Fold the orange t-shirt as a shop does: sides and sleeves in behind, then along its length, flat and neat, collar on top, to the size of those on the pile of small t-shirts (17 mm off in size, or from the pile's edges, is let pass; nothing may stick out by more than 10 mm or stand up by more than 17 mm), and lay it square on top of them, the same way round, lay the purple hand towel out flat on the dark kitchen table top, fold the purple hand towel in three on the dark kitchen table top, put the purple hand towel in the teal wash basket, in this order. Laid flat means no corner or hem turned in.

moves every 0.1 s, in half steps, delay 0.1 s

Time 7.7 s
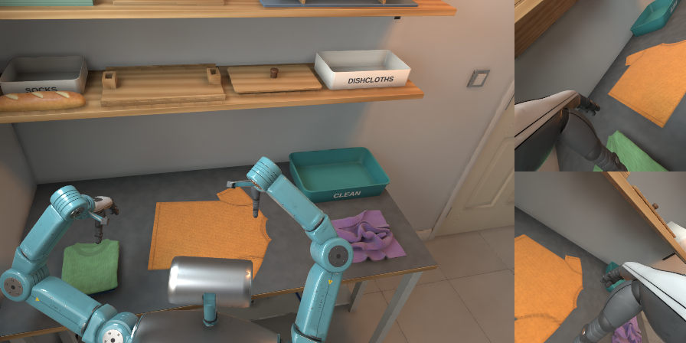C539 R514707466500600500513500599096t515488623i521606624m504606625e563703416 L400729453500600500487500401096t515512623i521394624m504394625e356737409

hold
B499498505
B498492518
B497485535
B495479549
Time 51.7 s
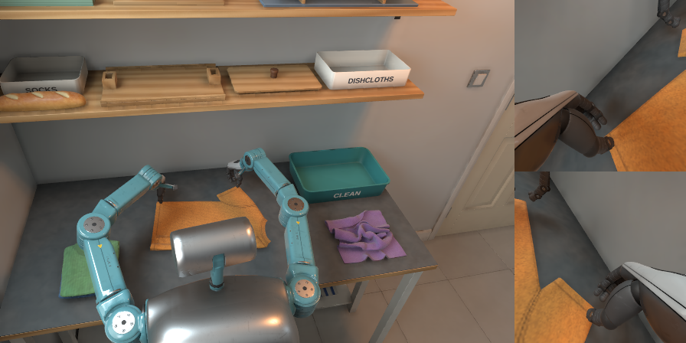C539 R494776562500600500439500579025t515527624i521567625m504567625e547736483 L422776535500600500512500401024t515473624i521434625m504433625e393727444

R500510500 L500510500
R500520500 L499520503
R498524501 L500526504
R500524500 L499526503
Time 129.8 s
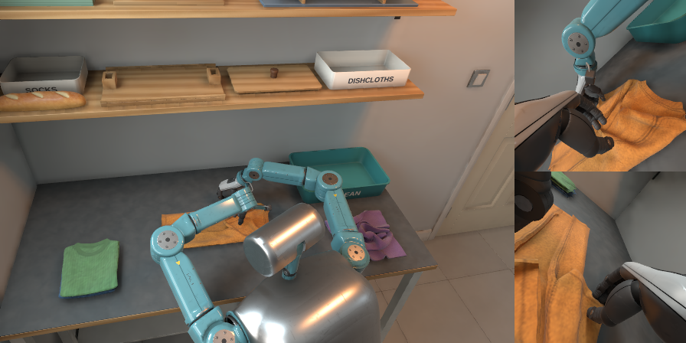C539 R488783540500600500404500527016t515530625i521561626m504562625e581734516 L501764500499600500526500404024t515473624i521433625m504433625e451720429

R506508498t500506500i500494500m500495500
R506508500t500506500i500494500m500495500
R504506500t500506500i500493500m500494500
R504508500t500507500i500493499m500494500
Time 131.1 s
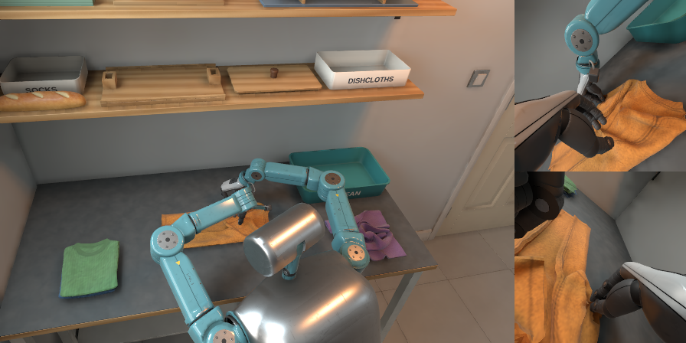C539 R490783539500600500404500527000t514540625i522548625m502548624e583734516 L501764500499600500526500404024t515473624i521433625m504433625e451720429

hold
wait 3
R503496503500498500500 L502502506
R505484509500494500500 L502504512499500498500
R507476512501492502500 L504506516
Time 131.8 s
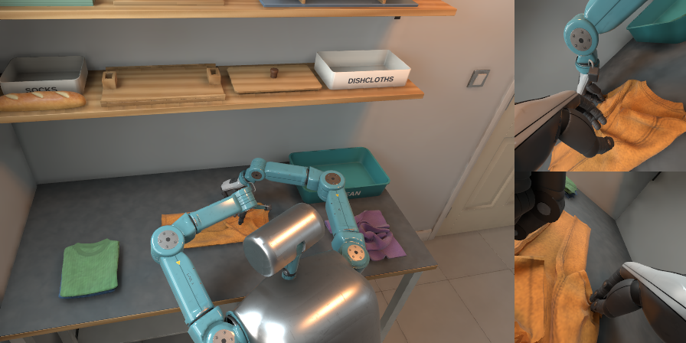C539 R491783539500600500403500526000t514541625i522548625m502548624e584734516 L501764501500600500526500404024t515473624i521433625m504433625e451720429

R507474514501492502500 L504506518
R510476516500490500500 L505508519
R511478519500488500500 L503510520
R512480521500488500500 L502512518
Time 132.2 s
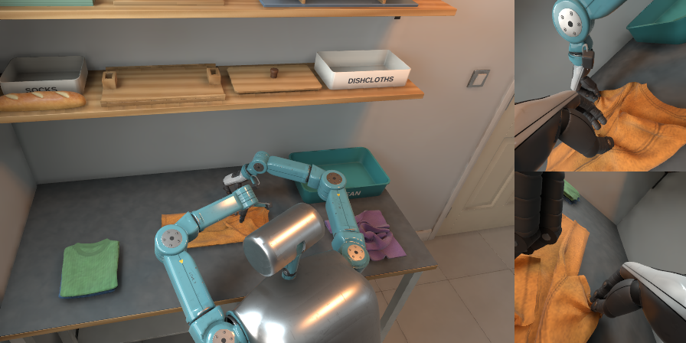C539 R493777543500600500402500518000t513542624i522547625m502549625e584733516 L502766505500600500526500404024t515473624i521433625m504433625e454722432

R513482523500486500500 L502512518
R513484523500486500500 L503512520
R513484525500488500500 L503514520
R513488525499488498500 L502514518
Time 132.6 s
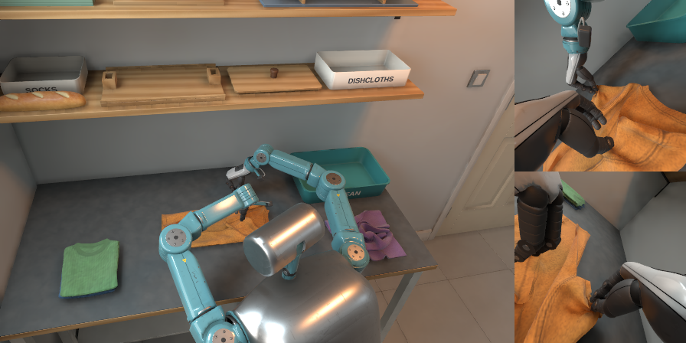C539 R496773548499600500400499508000t513542624i522547625m502549625e583734516 L502769509500600499526499404024t515473624i521433625m504433625e456724434

R513490525500488500500 L502512516
R513494523500490500500 L502512516
R512496521500492500500 L503510514
R507498512502494499500 L503506508
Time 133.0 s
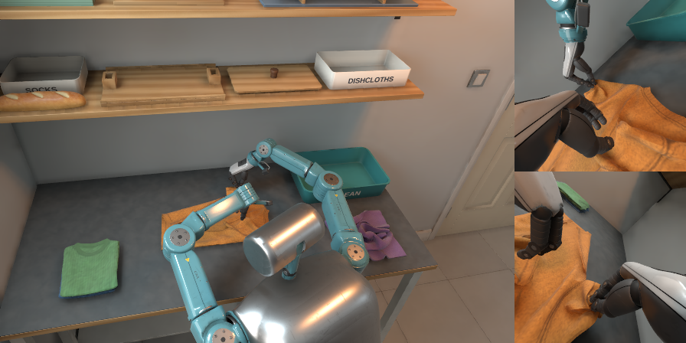C539 R498772553500600500400500500000t513542624i522547625m502549625e580734516 L503771513500600500526500404024t515473624i521433625m504433625e458726436

hold
hold
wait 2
R501500502
hold
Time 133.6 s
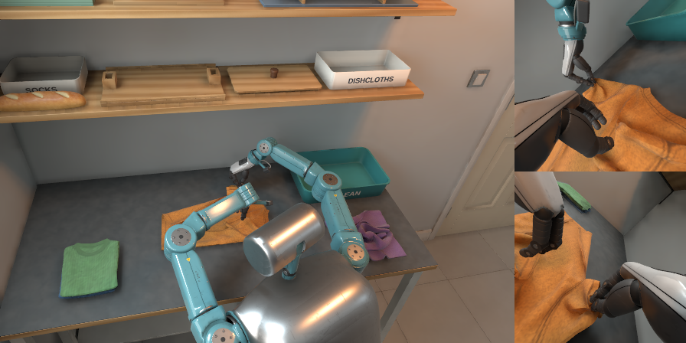C539 R499771554500600501400500499000t513542624i522547625m502549625e579734516 L503772513500600500526500404024t515473624i521433625m504433625e458726436

R500500500
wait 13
L498502507500498500500t500498500i500501500m500501500
L499504513500494500500t500496500i500504500m500504500e513496506
L500506517500492500500t500496500
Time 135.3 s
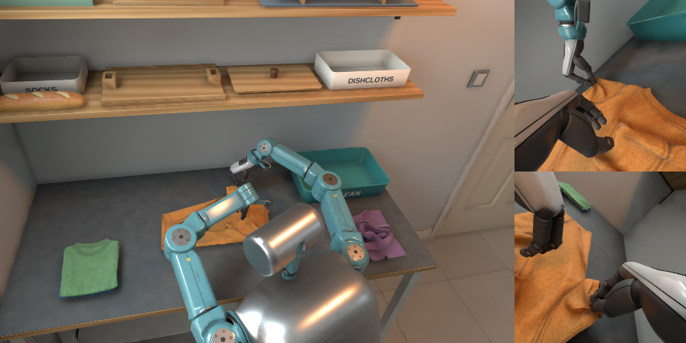C539 R499771554500600501400500499000t513542624i522547625m502549625e579735516 L502772514500600500528500404023t515472624i521434625m504434625e460726436

L500508517500490500500t500499500i500499500m500499500
L497512516500488500500t501492498i500504499m500502500
L499516513502488499500t500499500i500502500
L499518513502490499500t500495498i500504499m500502499
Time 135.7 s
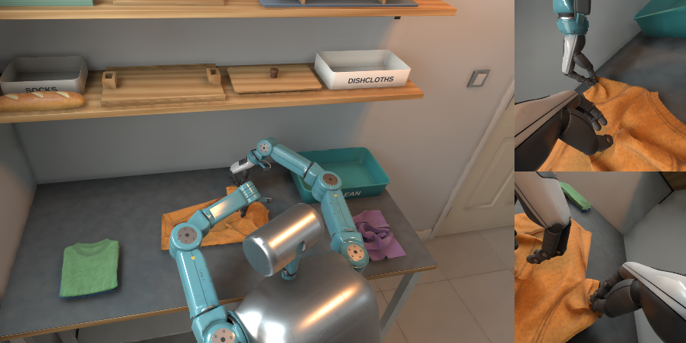C539 R499771554500600501400500499000t513542624i522547625m502550625e579735516 L502774518501600500535500406014t516466623i521438625m504436625e463727438

L500518511500490500500t501486495i499509497m500504498
L501520508t500499500i500501500m500501500
L500522504500496500500t500496499i500503499m500502500
L501526502t499510503i501494502m500498501e500526504
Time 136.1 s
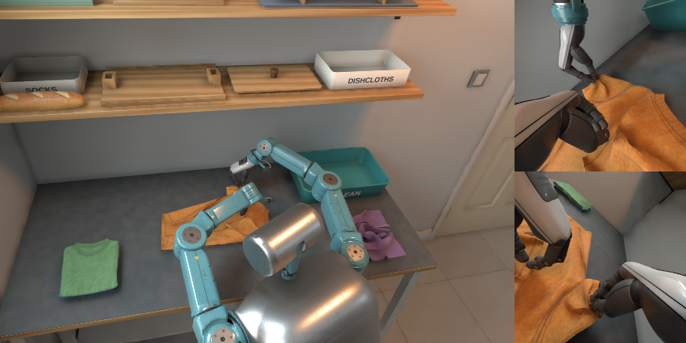C539 R499771554500600501400500499000t513542624i522547625m502550625e579735516 L502778520501600500540500408002t516458621i521444623m504439624e465729439

L501524502e498528505
L500516500e500518504
Lt500503501m500500501
hold
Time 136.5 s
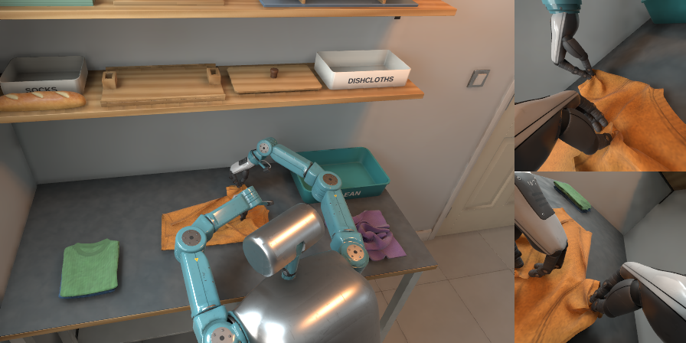C539 R499772554500600500400500499000t513542624i522547625m502550625e579735516 L502782520501600500541500409014t515467624i521438625m504438625e465733440

hold
L500500500
hold
hold
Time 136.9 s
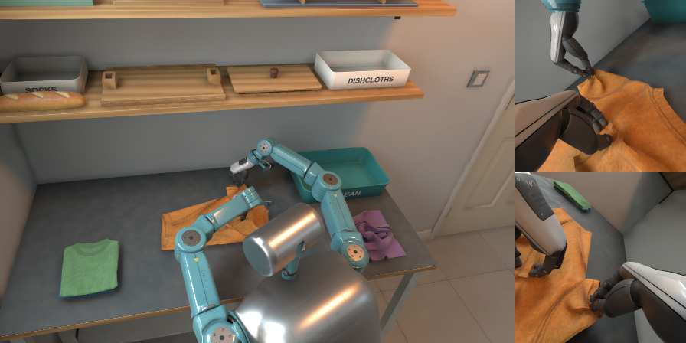C539 R499771554500600501400500499000t513542624i522547625m502550625e579735516 L502782520501600500541500409015t515468624i522438625m504438625e465733440

hold
Lt500498500i500501500m500502500
L501500497t500495500i500504500m500505500
Lm500505500
L501500497t500495500i500505500m500505500
L501500497t500496500i500505500m500506500
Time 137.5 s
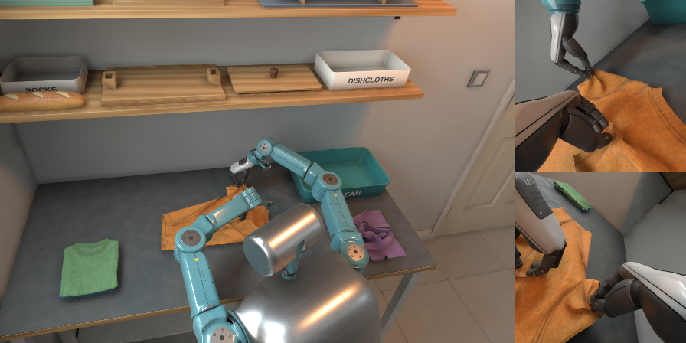C539 R499771554500600501400500499000t513542624i522547625m502550625e579735516 L502782519501600500541500409007t515464624i522441625m504443626e465733440

L502500495t500496500i500505500m500506500
Lt500495500i500505500m500506500
Lt500495500i500505500m500506499
Lt500494500i500506499m500505499
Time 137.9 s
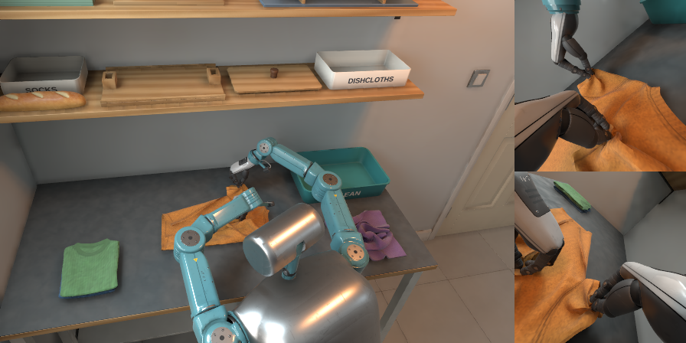C539 R499771554500600501400500499000t513542624i522547625m502550625e579735516 L503782519501600500541500409000t515460625i522446626m504449626e464733440

Lt500494500i499506499
Li499502500m500503499
Lt501483493i498512495m501508496
Lt503468486i497520490m501512493
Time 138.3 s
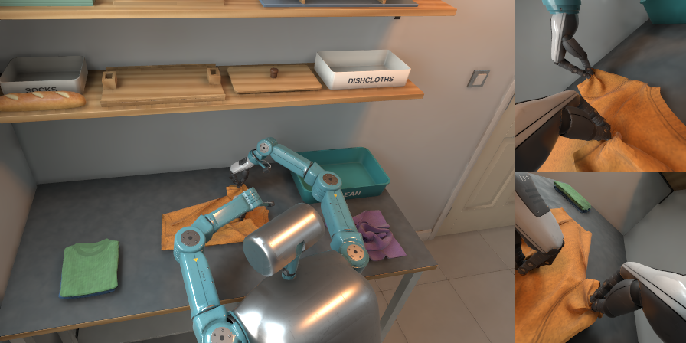C539 R499771554500600501400500499000t513542624i522547625m502550625e579735516 L503782519501600500541500409000t515459626i521449626m504450627e464733440

Lt505460480i497525487m501515492
Lt505461480m500515491
hold
L501498502m501514492
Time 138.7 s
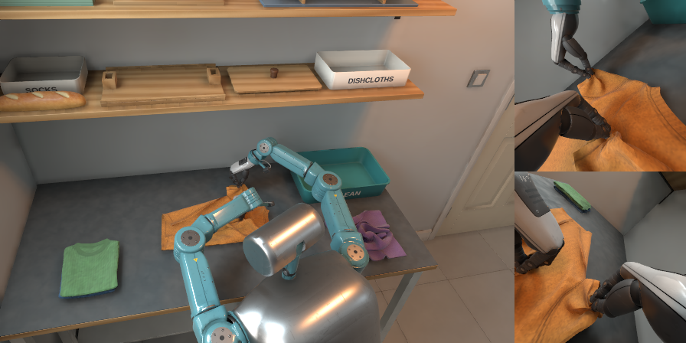C539 R499771554500600501400500499000t513542624i522547625m502550625e579735516 L503782519501600500541500409000t514455625i522451625m505452626e464733440

L501494504
L502492506i496524487
L502492506
L501494508
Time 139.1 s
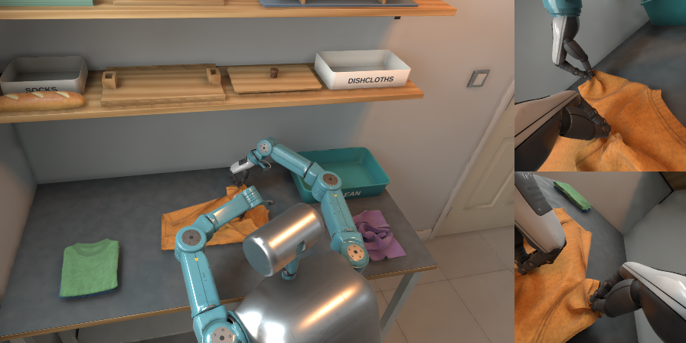C539 R499771554500600501400500499000t513542624i522547625m502550625e579735516 L503781520501600500541500409000t513454624i522451625m503452626e465733440

L502496510
L502500510
L502500510
L502500512
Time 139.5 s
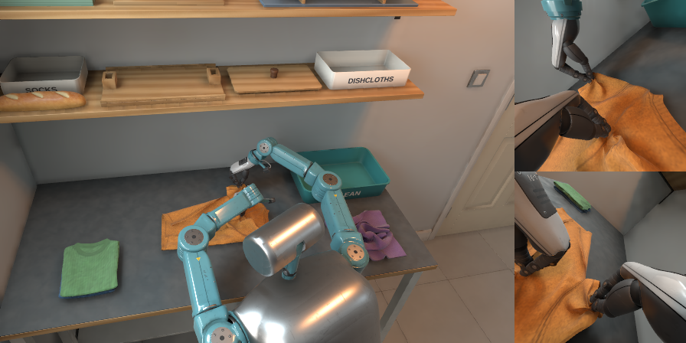C539 R499771554500600501400500499000t513542624i522547625m502550625e579735516 L503780522501600500541500409000t513453624i522452625m503453626e467733441

L503500514
L503500514
L502500512
L502500510
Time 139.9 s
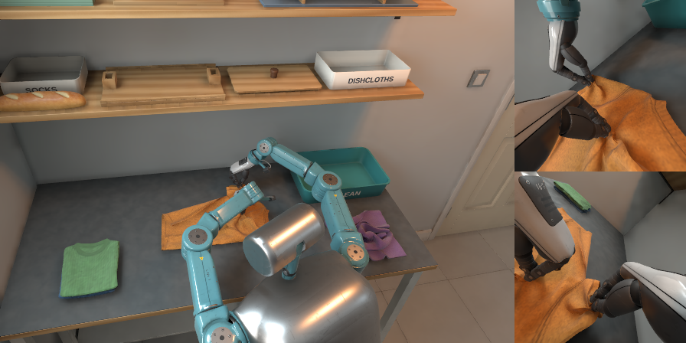C539 R499771554500600501400500499000t513542624i522547625m502550625e579735516 L504780525501600500541499409000t513453624i522452625m503453626e470734442

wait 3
L500500500
hold
L503500503
L506500504500498500500
